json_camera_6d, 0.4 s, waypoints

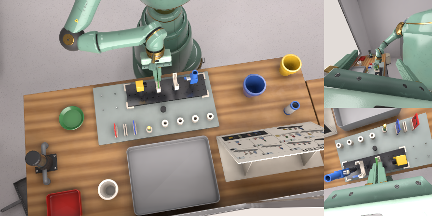R -18 -120 1283, 5 65 76, -99 13 -4, 3. L 309 -411 1015, -95 31 -3, -25 -71 66, 110. Base. Camera 1367, 1 -30 -96
{"right": {"position": [-0.018, -0.120, 1.283], "rotation": [0.123, 0.752, -0.647, -0.991, 0.125, -0.042], "gripper": 0.003}, "left": {"position": [0.309, -0.411, 1.015], "rotation": [-0.179, -0.632, -0.754, -0.252, -0.712, 0.656], "gripper": 0.110}, "base": [0.000, 0.000, 0.000]}

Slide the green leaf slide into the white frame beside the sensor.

{"right": {"position": [-0.018, -0.113, 1.307], "rotation": [0.124, 0.751, -0.648, -0.991, 0.126, -0.043], "gripper": 0.000}, "left": {"position": [0.309, -0.411, 1.015], "rotation": [-0.180, -0.632, -0.754, -0.252, -0.712, 0.656], "gripper": 0.110}, "base": [0.000, 0.000, 0.000]}
